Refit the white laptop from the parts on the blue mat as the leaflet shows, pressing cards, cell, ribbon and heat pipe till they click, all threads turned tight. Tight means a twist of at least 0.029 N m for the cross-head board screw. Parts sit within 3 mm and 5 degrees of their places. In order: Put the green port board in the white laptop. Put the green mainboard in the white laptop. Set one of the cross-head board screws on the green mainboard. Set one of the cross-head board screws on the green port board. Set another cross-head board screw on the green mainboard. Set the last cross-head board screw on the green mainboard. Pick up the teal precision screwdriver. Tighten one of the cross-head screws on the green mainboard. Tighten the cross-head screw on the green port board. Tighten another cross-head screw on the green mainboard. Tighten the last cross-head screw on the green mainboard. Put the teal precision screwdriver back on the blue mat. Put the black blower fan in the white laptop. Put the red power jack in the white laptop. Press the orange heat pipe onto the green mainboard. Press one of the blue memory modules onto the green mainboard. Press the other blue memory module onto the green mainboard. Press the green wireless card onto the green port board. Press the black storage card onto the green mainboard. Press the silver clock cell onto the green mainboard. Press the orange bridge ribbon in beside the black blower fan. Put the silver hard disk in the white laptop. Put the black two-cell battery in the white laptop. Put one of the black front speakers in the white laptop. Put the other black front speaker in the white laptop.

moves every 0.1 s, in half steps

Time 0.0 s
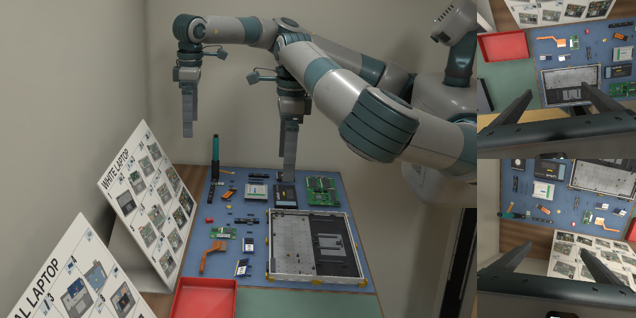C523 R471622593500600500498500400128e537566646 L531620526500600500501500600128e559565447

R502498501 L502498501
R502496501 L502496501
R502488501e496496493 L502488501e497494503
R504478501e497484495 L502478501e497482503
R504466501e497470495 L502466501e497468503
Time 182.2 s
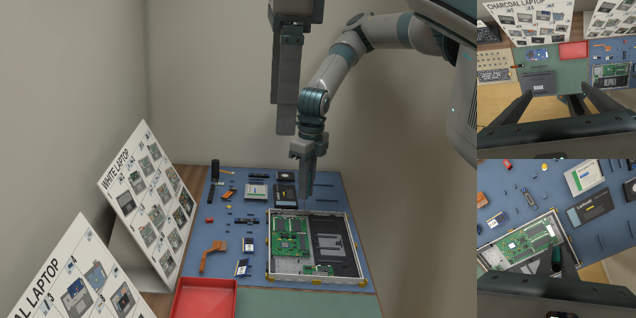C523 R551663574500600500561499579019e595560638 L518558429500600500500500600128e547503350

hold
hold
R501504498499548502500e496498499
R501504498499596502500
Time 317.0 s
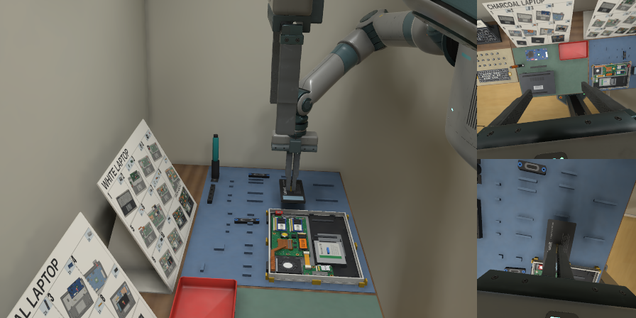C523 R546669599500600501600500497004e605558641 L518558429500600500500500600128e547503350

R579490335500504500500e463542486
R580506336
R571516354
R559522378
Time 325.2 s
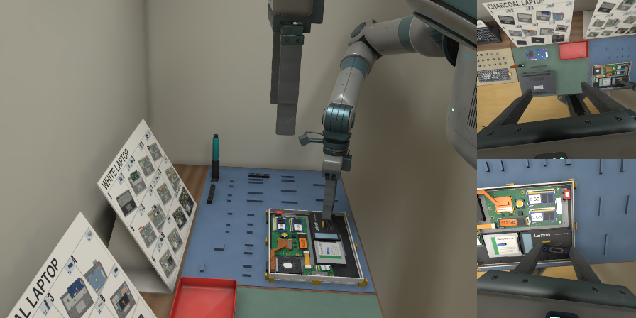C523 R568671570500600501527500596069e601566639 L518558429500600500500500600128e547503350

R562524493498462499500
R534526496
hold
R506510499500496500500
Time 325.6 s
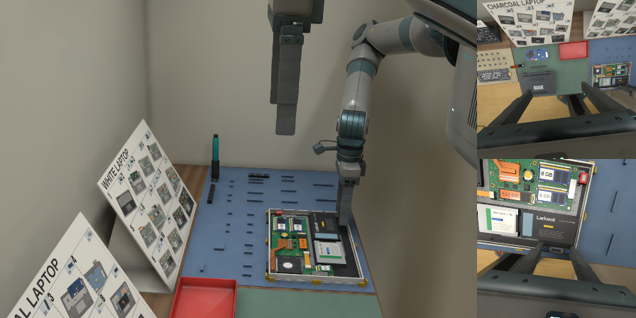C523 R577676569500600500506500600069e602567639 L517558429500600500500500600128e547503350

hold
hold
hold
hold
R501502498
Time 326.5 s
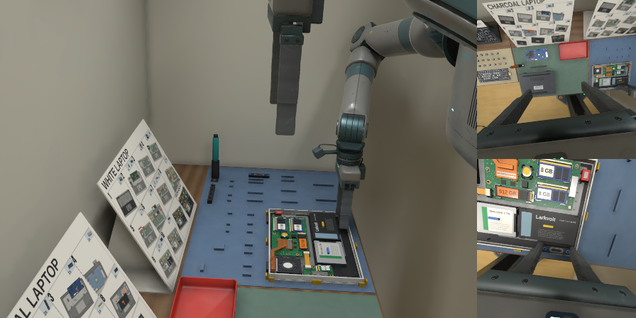C523 R578678569501600500505500600069e601568638 L517558429500600500500500600128e547503350

R501510498
R501510498
R501510498
hold
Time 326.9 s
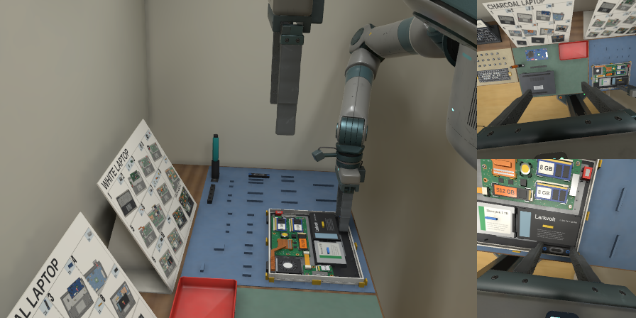C523 R578680569501600500505500600069e600569638 L517558429500600500500500600128e547503350

hold
R501498498
hold
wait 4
R503498500502500501510
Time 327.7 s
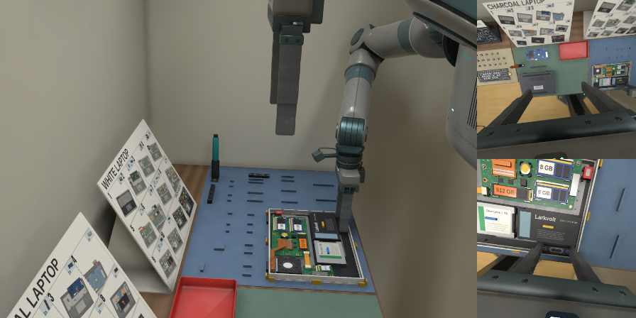C523 R578680569501600500505500600069e600569638 L517558429500600500500500600128e547503350

R503498500500500503505
R503492500
R503474500500500500500
R498458506500510500500
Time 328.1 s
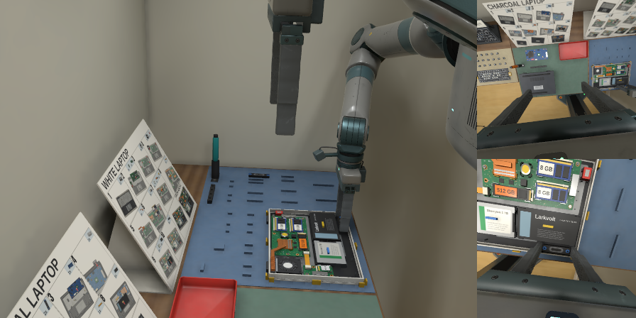C523 R578680569500600500505500600074e601569638 L517558429500600500500500600128e547503350

R485452522500540500500
R473456543500572500500
R462468560500600500500
R456480570500616500503
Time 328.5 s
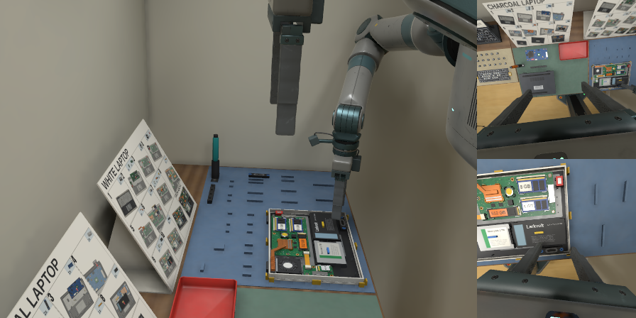C523 R574672574500600500536500593074e605562640 L517558429500600500500500600128e547503350

R452486572500622500500
R451488574502624501500
R450488575502626501500
R453490575502626501500
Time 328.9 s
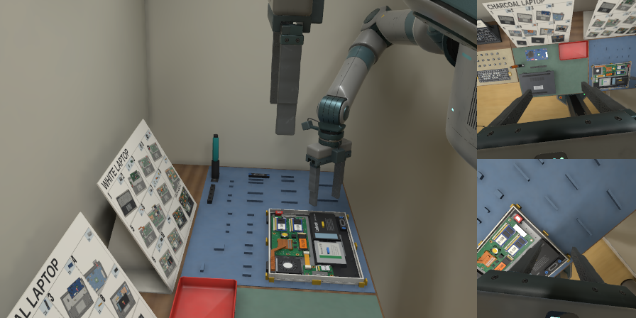C523 R566671586501600500587499549077e609556642 L517558429500600500500500600128e547503350

R453490575502626501500
R453492575502626501500
R451492574502626501500
R453494575500626503500
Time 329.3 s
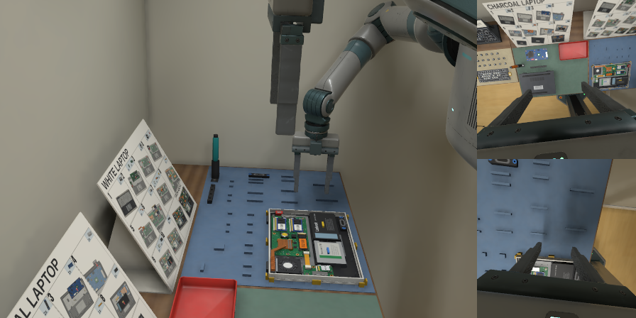C523 R558670598501600500598499481077e611553642 L517558429500600500500500600128e547503350

R451494574500626503500
R451496576502626501500
R451498574500624500500
R451498574500624500500
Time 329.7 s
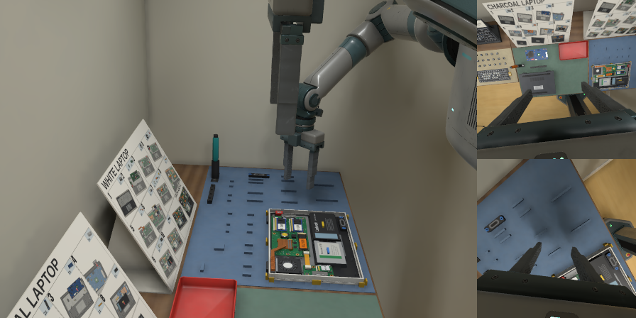C523 R551669609500600500569500428077e611552643 L517558429500600500500500600128e547503350

R451500574502626501500
R451500574502626501500
R453502575502626501500e477508497
R453504575502626501500
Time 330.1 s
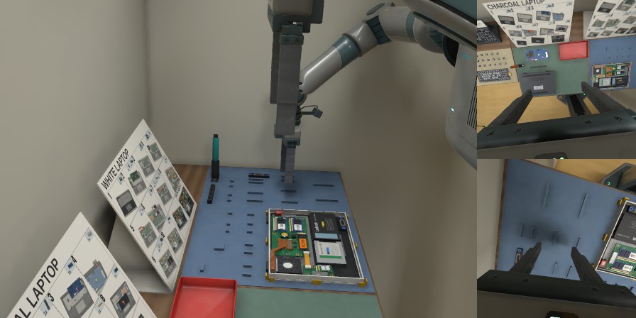C523 R542670623500600500498500400077e609554642 L517558429500600500500500600128e547503350

R451504574502626501500
R451506574502626501500
R453506575502626501500
R451506574500624503500
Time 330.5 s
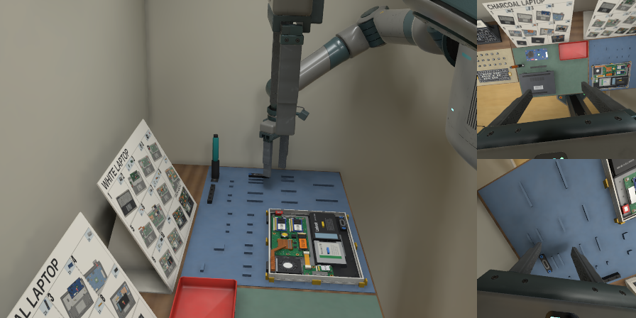C523 R534671635500600500434500425077e604556641 L517558429500600500500500600128e547503350

R454506573500622503500
R456506567500614503500
R462506560502600501500
R471506546500580500500
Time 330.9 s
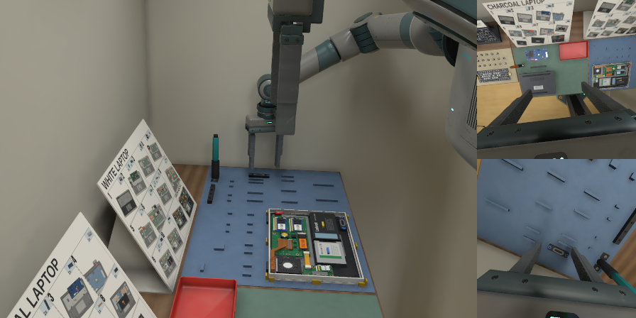C523 R526673646500600500402499480077e599561639 L517558429500600500500500600128e547503350

R481510531500554500500
R489514517502532501500
hold
R500504503502506501500
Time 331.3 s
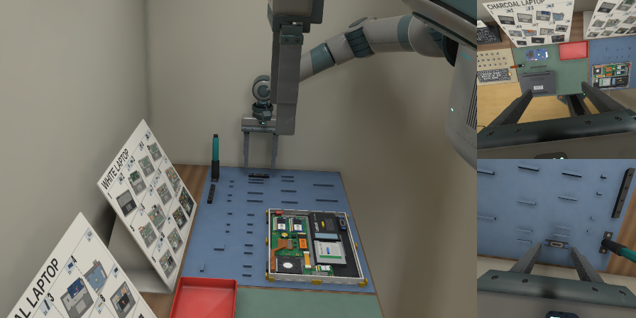C523 R523675650499600500400499505077e596563638 L517558429500600500500500600128e547503350

R503500500
hold
hold
R501510496
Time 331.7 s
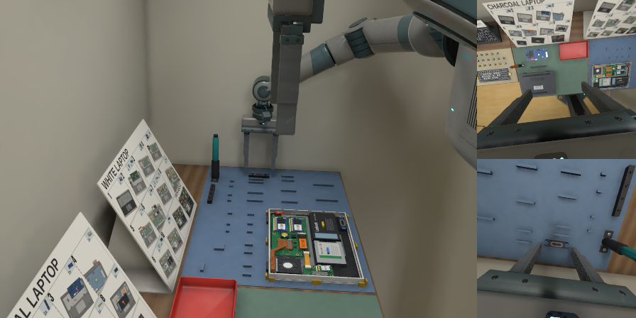C523 R523675651499600500400499506077e596564638 L517558429500600500500500600128e547503350

R501522496
R501530496501500498500
R503530497
R501524498
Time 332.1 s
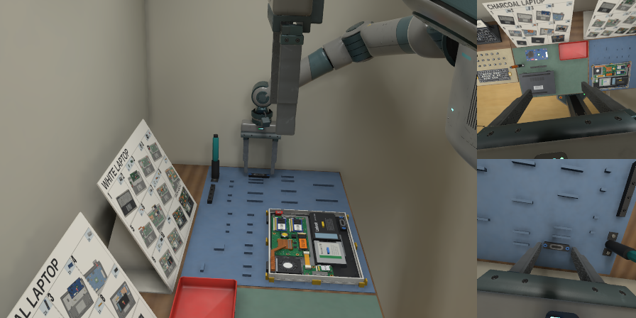C523 R523680650500600500400500506077e594566637 L517558429500600500500500600128e547503350

R503518497
hold
hold
R503498500
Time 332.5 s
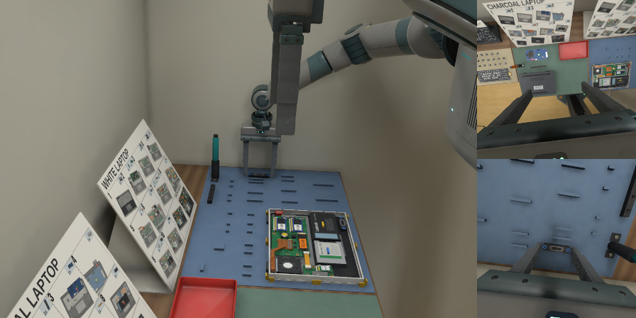C523 R523682650500600500400500506077e594568636 L517558429500600500500500600128e547503350

R503498500500500500488
hold
hold
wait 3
R501478498e497486503
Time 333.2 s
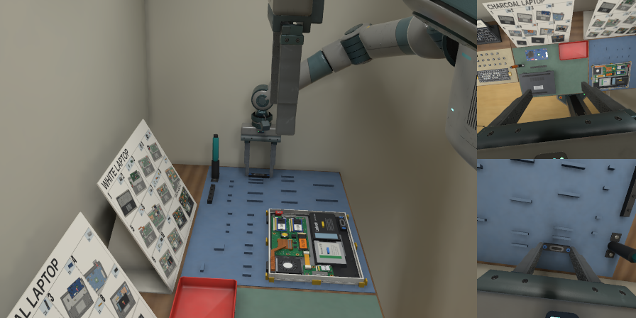C523 R523682650500600500400500506069e594568636 L517558429500600500500500600128e547503350

R503458493500498500500
R514436463500488500500
R529430426500476500500
R544442384500462500500
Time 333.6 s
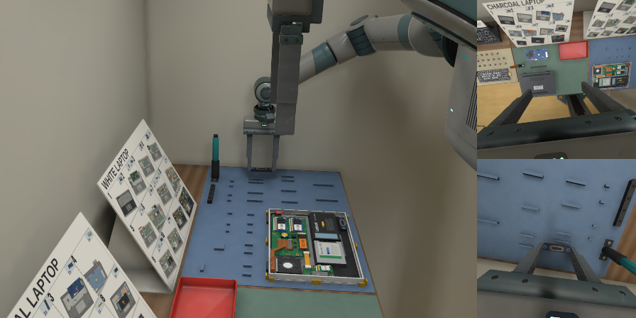C523 R525675646500600501400500501069e597562639 L517558429500600500500500600128e547503350

R556462357498452499500
R562478340498446499500
R564486334498444499500
R566488332498444499500
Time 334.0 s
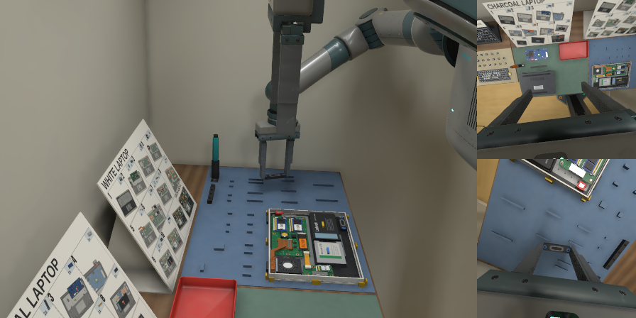C523 R535670619500600501405500470069e604557641 L518558429500600500500500600128e547503350

R567490331498444499500
R567492331498444499500
R567494331498444499500e473526491
R564496331498444499500
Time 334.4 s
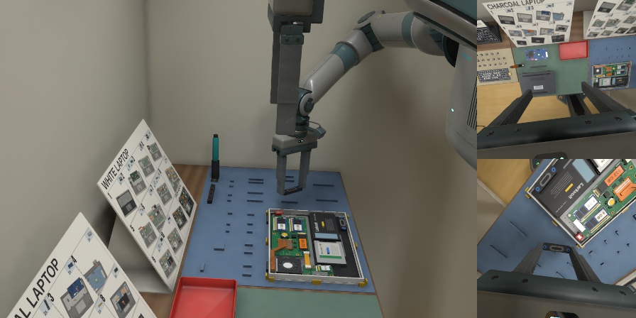C523 R546669593500600501419500442069e603559641 L518558429500600500500500600128e547503350

R564498331498444499500
R563500332498444499500
R564502334498444499500
R564506334498444499500e419592448
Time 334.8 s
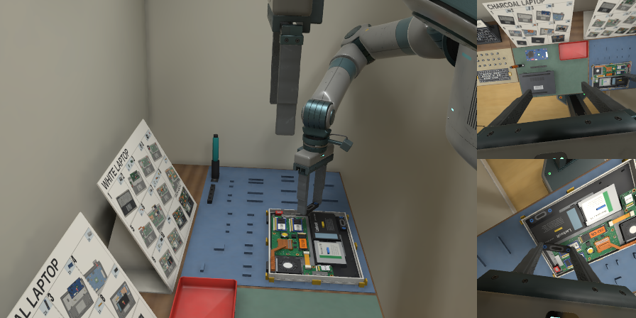C523 R554669570500600501437501422069e595569636 L517558429500600500500500600128e547503350

R566508332499444502500e407602433
R566510332500444500500
R564510334500444500500
R562510340498446499500
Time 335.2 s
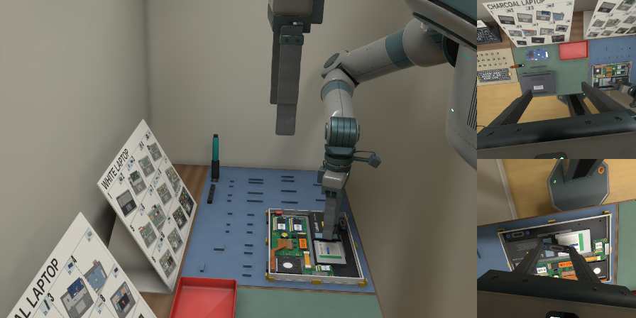C523 R566671540500600501468500405069e580586624 L517558429500600500500500600128e547503350

R559510350498450499500
R551512369500458500500e426594381
R543514396500466500500e442574394
R527520432500476500500
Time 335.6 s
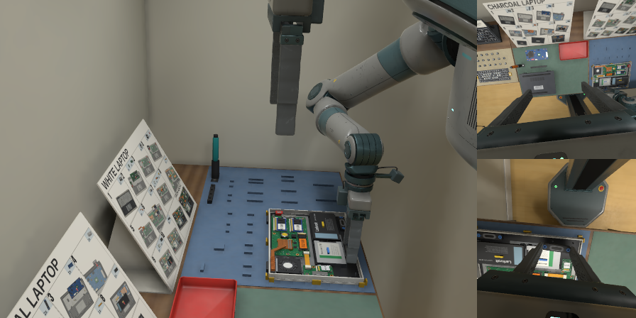C523 R574673520500600501491501400069e567603605 L517558428500600500500500600128e547503350

R517524463
hold
R504510495
R503504500
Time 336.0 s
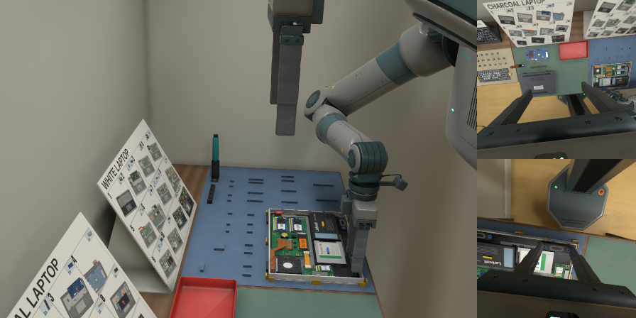C523 R575676516500600500495500400069e566607600 L517558428500600500500500600128e547503350

hold
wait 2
R502500501
R502506501500500503500
R500510500
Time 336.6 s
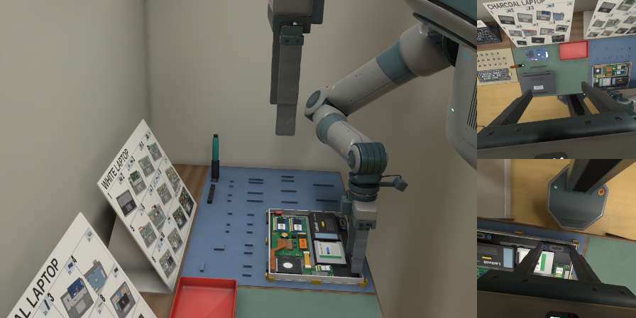C523 R575677516500600500495500400069e566607600 L517558428500600500500500600128e547503350

R500512500
R500512500
R502512501
R503510500
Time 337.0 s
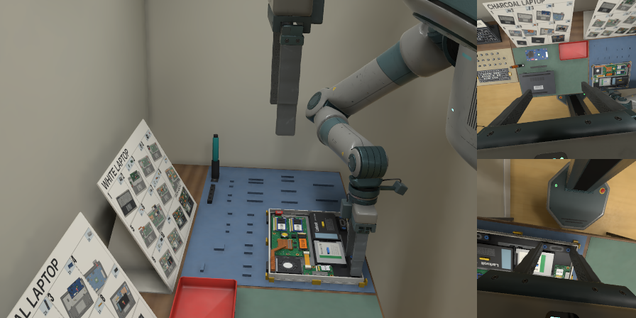C523 R575679516499600500495500400069e567608600 L517558428500600500500500600128e547503350

R503510500
R503508500
hold
hold
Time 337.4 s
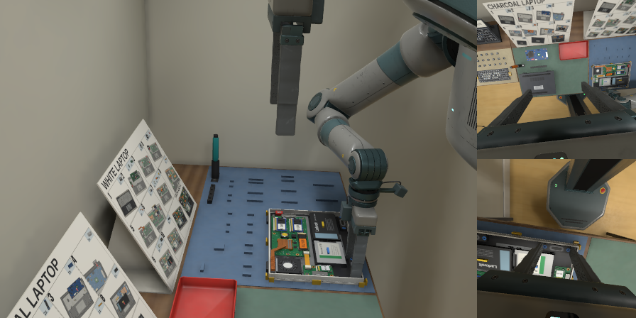C523 R575680516499600500495500400069e568608600 L517558428500600500500500600128e547503350

R503498500
hold
hold
hold
R502498501500500500510
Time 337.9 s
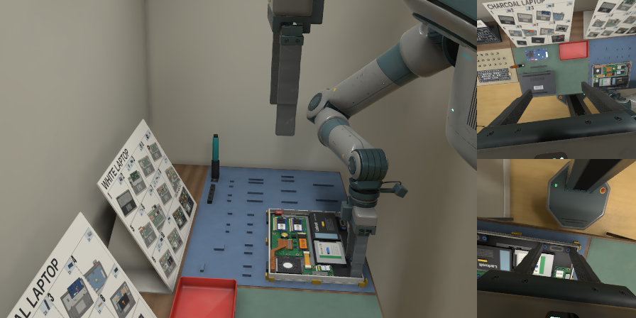C523 R575680516499600500495500400069e568608600 L517558428500600500500500600128e547503350

R502500501500500500505
hold
R500500500
hold
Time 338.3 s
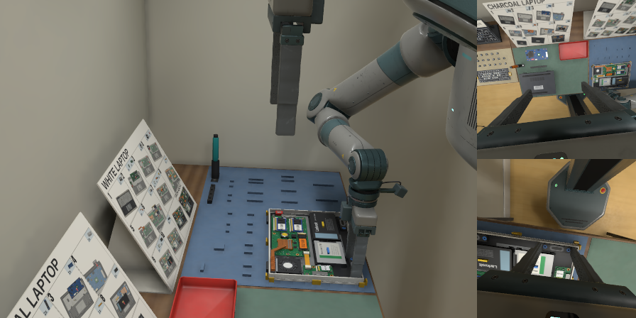C523 R575680517499600500495500400074e568608600 L517558428500600500500500600128e547503350

R501486498
R502466501
R483436515
R453408539
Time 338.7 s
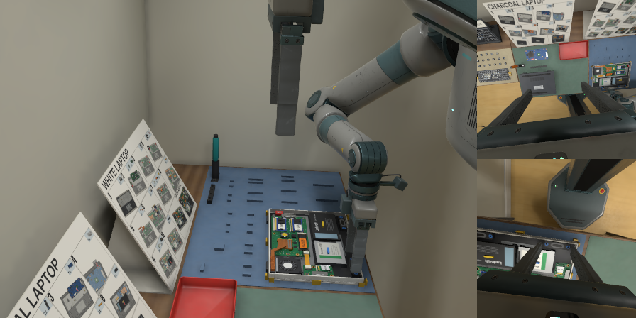C523 R575676517499600500495500400074e567607601 L517558428500600500500500600128e547503350

R420392561e469392567
R398388579500500500540
R385394589498500499540
R380402596498500499540
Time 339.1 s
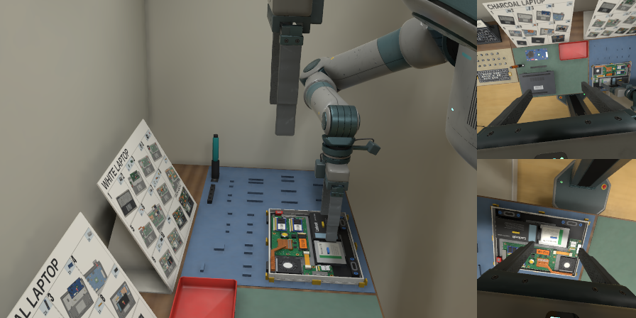C523 R560659528499600500495500400114e563589612 L517558428500600500500500600128e547503350

R385416589500500500514
R396432581
R419450563
R441466545
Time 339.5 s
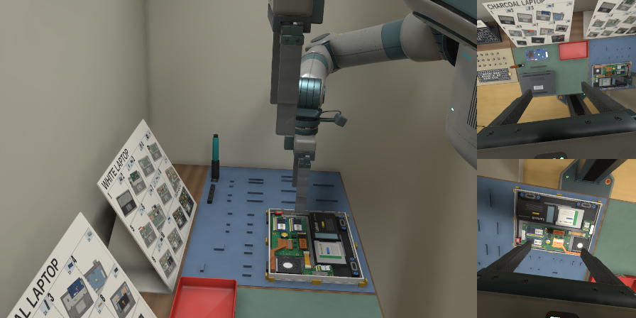C523 R542648541499600500495500400128e566573622 L518558429500600500500500600128e547503350

R466480526
hold
hold
hold
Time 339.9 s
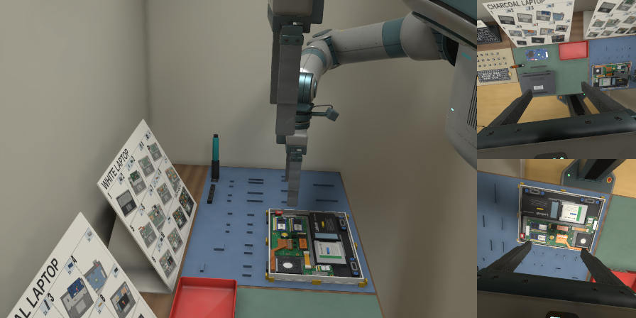C523 R538645545499600500495500400128e567570624 L517558429500600500500500600128e547503350

R502498501
hold
hold
R501498498
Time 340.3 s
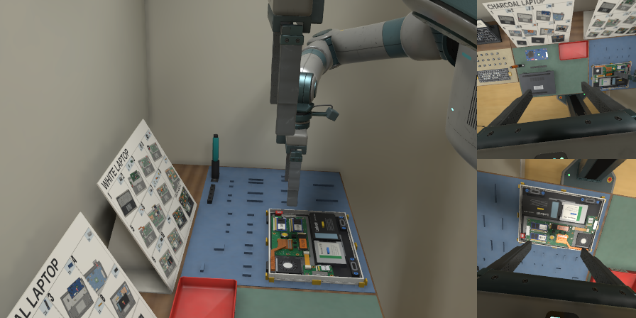C523 R537645545499600500495500400128e567570624 L517558429500600500500500600128e547503350

hold
hold
hold
hold
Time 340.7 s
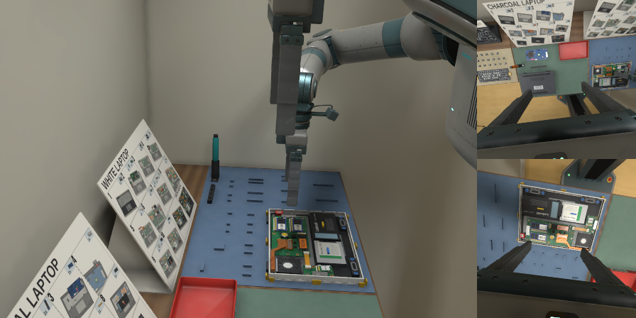C523 R537645545499600500495500400128e567570624 L517558429500600500500500600128e547503350

done
